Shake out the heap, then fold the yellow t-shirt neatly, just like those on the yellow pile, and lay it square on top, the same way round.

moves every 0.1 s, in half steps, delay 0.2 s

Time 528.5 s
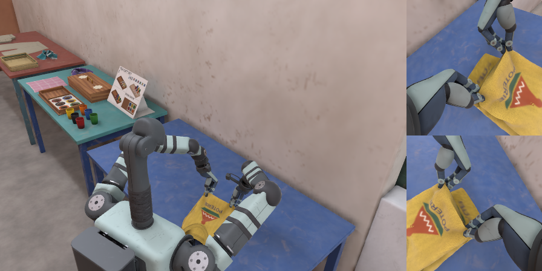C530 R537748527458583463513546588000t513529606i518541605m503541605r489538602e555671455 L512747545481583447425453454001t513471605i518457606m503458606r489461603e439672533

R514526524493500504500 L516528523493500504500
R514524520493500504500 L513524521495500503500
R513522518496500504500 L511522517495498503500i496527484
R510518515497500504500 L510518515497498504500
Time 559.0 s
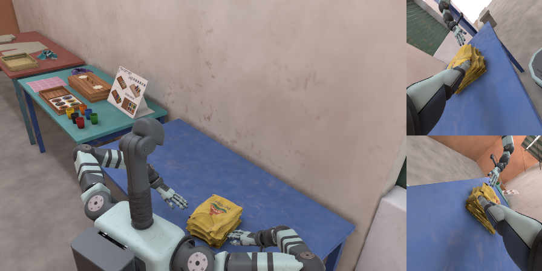C530 R547767480492599508428489568024t546587563i523620582m504627588r485621582e577689399 L465765542510599495409511539025t547413562i522379581m504371585r485378582e381689534

hold
R497498499 L499498498
R498496501501500502500 L501496497501502497500
R497492504504500503500 L505494497500502496500
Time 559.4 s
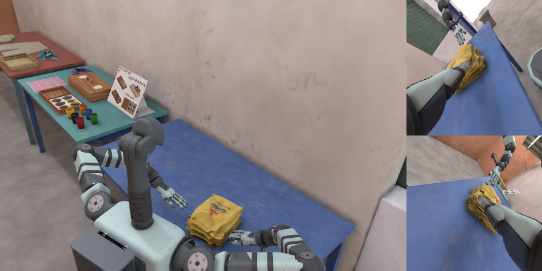C530 R547766480493599507428490568024t546587563i523620582m504627588r485621582e577689399 L465764543509599495409510539025t547413562i522379581m504371585r485378582e381688534

R496488506505500506500 L506492495496500493500
R492488511508500507500 L512490492495498491500
R488488517509500509500 L515490490495500489500
R486490521509500509500 L520494486494500487500
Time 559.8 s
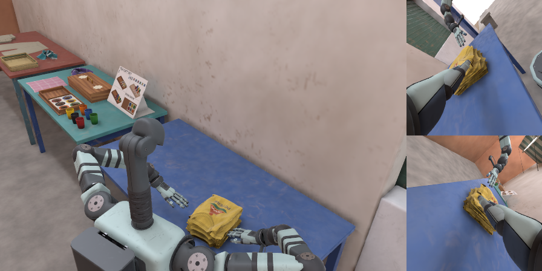C530 R547765481489599510428485568024t546587563i523620582m504627588r485621582e577689399 L466763542513599494409514540025t547413562i522379581m504371585r485378582e381689534

R483494524510500511500 L527496482495500487500
R474500533510500511500 L536500478495500485500
R466504539513500512500 L542502472495500485500
R458508546513500512500 L549508469493500486500e526524516
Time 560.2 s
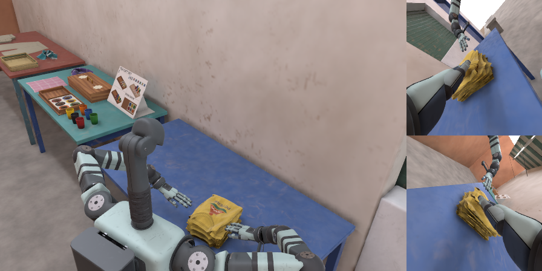C530 R543763487482597517430475567024t546587563i523620582m504627588r485621582e577690401 L472762539522597490411524539025t547413562i522379581m504371585r485378582e381691534

R455512548513500512500 L554512466492500484500
R463514537511500512500 L544516471495500485500
R476516523510500511500 L529518481495500487500
R487520509 L512520489
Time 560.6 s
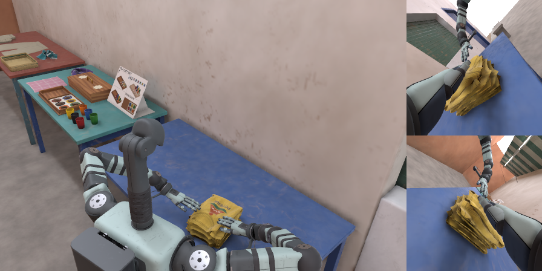C530 R534765497474593525432464564024t546587563i523620582m504627588r485621582e578693410 L483764532532593485414536537025t547413562i522379581m504371585r485378582e386695537

R494522501 L502522495498500496500
R499526498 L498524496
R499528498 L499526498
R500524500 L497526499
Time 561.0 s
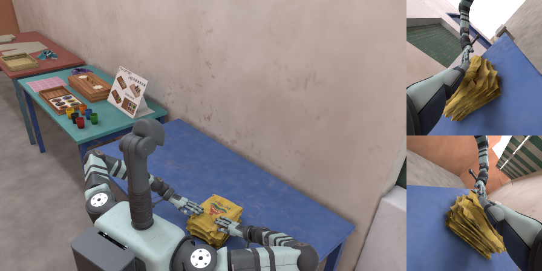C530 R532770499470591528433459563024t546587563i523620582m504627588r485621582e578697415 L486769530537591483416541537025t547413562i522379581m504371585r485378582e389699539

R499520498 L499520498
R499514498 L499514498
R499508498 L499508498
hold
